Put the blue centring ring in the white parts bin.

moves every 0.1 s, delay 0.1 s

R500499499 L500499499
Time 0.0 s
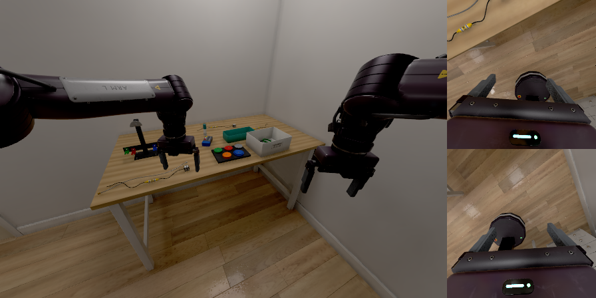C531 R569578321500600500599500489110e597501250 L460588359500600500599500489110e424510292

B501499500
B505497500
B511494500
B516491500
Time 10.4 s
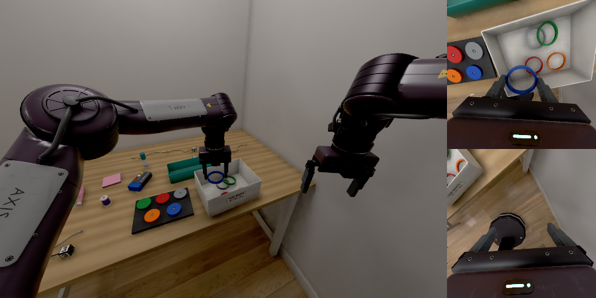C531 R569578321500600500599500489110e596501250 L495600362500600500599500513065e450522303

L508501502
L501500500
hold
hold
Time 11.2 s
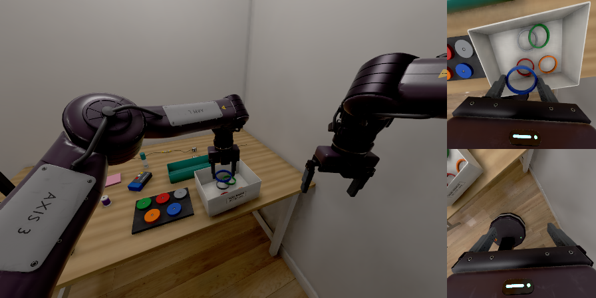C531 R569578321500600500599500489110e596501250 L499600364500600500599500516065e453524303

hold
hold
hold
L502504499500499500500
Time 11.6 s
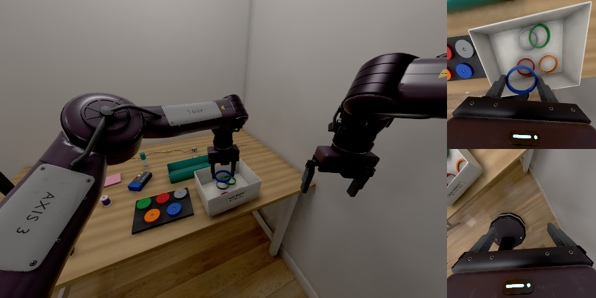C531 R569578321500600500599500489110e596501250 L499600364500600500599500516065e453524304

L507509501501498500500
L511514502501498500500
L513519503500498500500
L514525504500497499500
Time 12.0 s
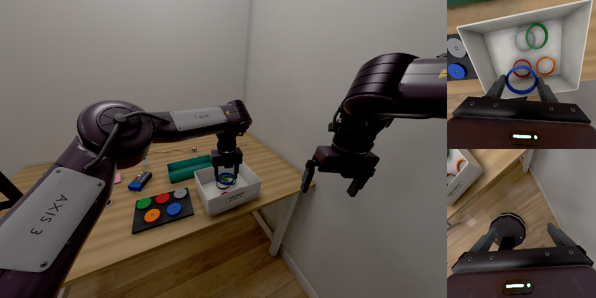C531 R569578321500600500599500489110e596501250 L502605365500600500598500519065e456527304

L515529504501497499500
L510531502501498500500
L505531501501498500500
L502527499
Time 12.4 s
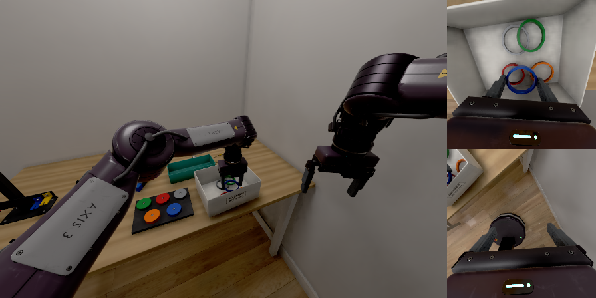C531 R569578321500600500599500489110e596501250 L508620367500600500597500523065e462538307

L500521499
L499515499
L498510498
L498504498
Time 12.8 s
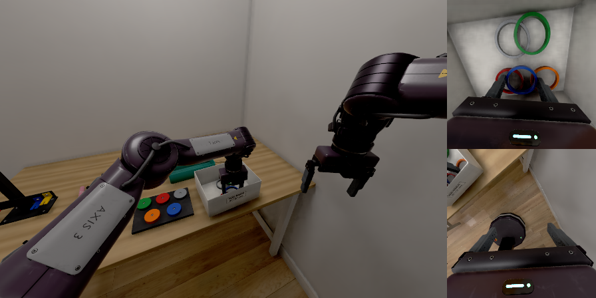C531 R569578321500600500599500489110e596501250 L509628367500600501597500523065e462542308

hold
hold
L499499499500500500510
hold
L499500498
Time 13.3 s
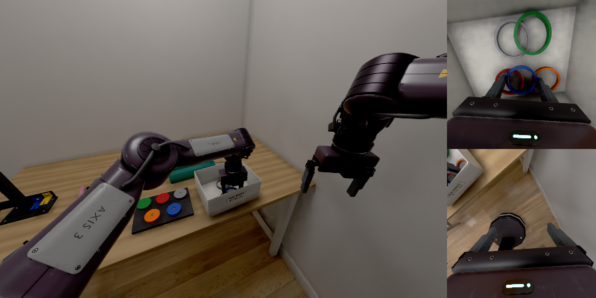C531 R569578321500600500599500489110e596501250 L509628367500600501597500523065e462542308

hold
L498498498
L498491498
L499483499500500500512
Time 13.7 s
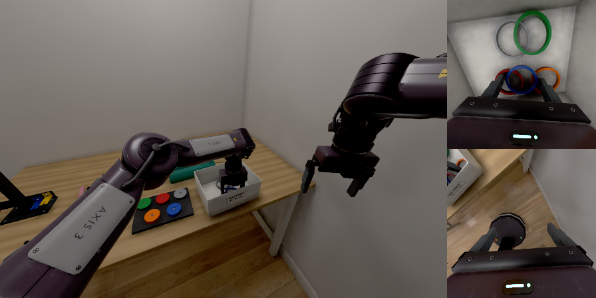C531 R569578321500600500599500489110e596501250 L508628367500600501597500523075e462541308

L499473499
L499464498500500500522
L498457498
L498454498e514481489
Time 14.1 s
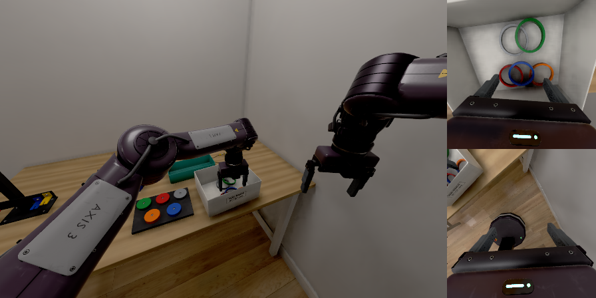C531 R569578321500600500599500489110e596501250 L509617367500600501597500523102e463537306

L499456498e516479486
L499461498e516481486
L498470498e514488489
L498480498e511493492
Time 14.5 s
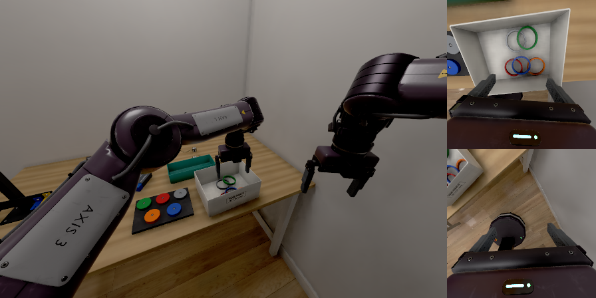C531 R569578321500600500599500489110e596501250 L509598367500600501597500523110e468527301

L498490499
L498497498
hold
hold
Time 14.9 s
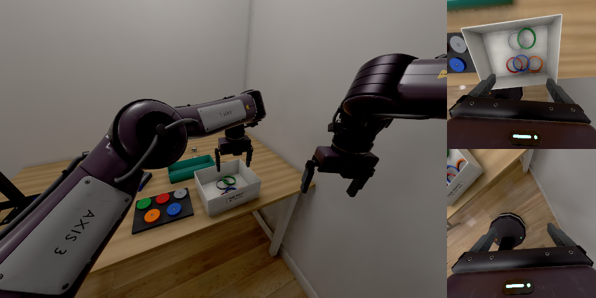C531 R569578321500600500599500489110e596501250 L509593367500600500597500523110e470524299

hold
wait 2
L497501498
hold
hold
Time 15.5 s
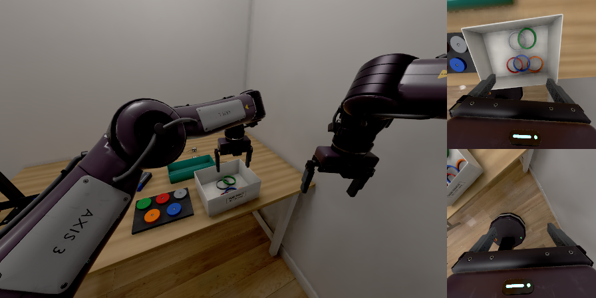C531 R569578321500600500599500489110e596501250 L508593367500600500597500523110e469524299

hold
hold
hold
hold
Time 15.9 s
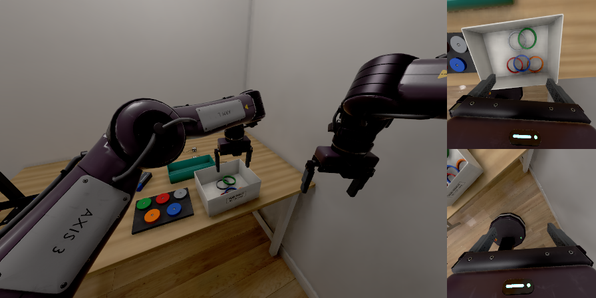C531 R569578321500600500599500489110e596501250 L508593367500600500597500523110e469524299

hold
hold
hold
hold
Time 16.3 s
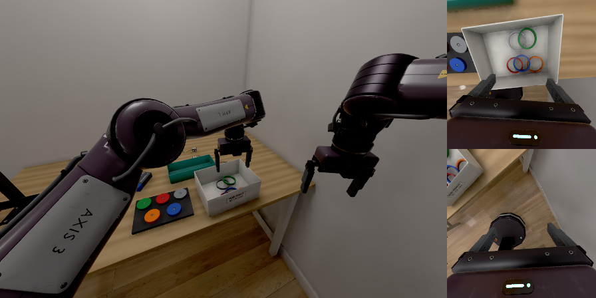C531 R569578321500600500599500489110e596501250 L508593367500600500597500523110e469524299

done
